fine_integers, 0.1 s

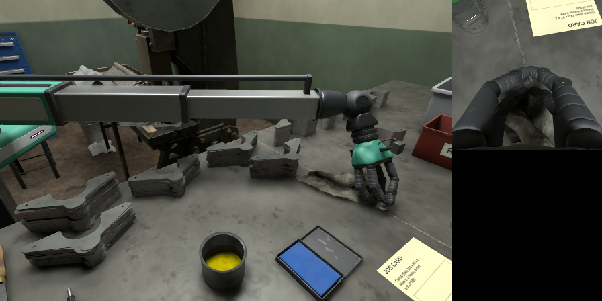R 1220 -11 788, 32 -50 -80, -85 -53 0, 0, tips 18 -3 147, 18 6 149, -18 11 147, -18 -4 147. Camera 899 -538 1220, -12 85 -52, 99 14 -1
121978,-1053,78766,23863,-13216,7859,0,1842,-265,14721,1842,641,14861,-1842,1129,14721,-1842,-426,14709

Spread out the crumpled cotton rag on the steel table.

121634,-1627,80557,22962,-12843,9044,0,1842,2507,12938,1842,-3446,11879,-1842,-2747,12239,-1842,3253,12032
